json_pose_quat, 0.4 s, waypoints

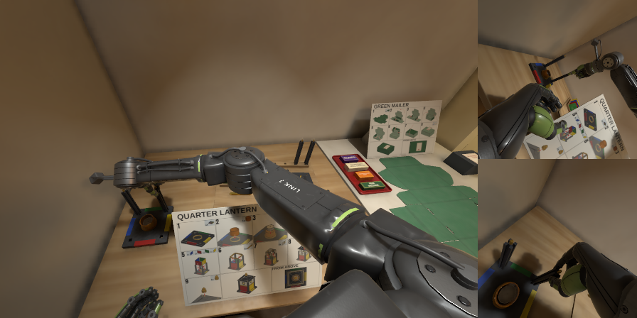R 605 43 156, 1 0 -100, 93 -37 1, 5, tips 16 33 124, 16 59 126, 6 45 63, -10 43 56, -22 42 51. L 273 101 151, 42 -90 8, -88 -39 26, 26, tips 15 -27 124, 21 -67 125, 4 -67 126, -12 -68 122, -27 -70 109. Base. Camera 97 -36 680, 67 -34 -66, -45 -89 0
{"right": {"position": [0.605, 0.043, 0.156], "rotation": [0.004, 0.828, 0.560, 0.006], "gripper": 0.005, "thumb": [0.016, 0.033, 0.124], "index": [0.016, 0.059, 0.126], "middle": [0.006, 0.045, 0.063], "ring": [-0.010, 0.043, 0.056], "little": [-0.022, 0.042, 0.051]}, "left": {"position": [0.273, 0.101, 0.151], "rotation": [0.474, 0.614, -0.285, 0.563], "gripper": 0.026, "thumb": [0.015, -0.027, 0.124], "index": [0.021, -0.067, 0.125], "middle": [0.004, -0.067, 0.126], "ring": [-0.012, -0.068, 0.122], "little": [-0.027, -0.070, 0.109]}, "base": [0.000, 0.000, 0.000]}

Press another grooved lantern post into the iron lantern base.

{"right": {"rotation": [0.004, 0.829, 0.560, 0.005], "gripper": 0.021, "thumb": [0.015, 0.024, 0.125], "index": [0.015, 0.072, 0.125], "middle": [0.006, 0.045, 0.068], "ring": [-0.010, 0.041, 0.062], "little": [-0.022, 0.041, 0.055]}, "left": {"rotation": [0.474, 0.614, -0.286, 0.563], "gripper": 0.025, "index": [0.021, -0.067, 0.126], "ring": [-0.012, -0.067, 0.122]}}
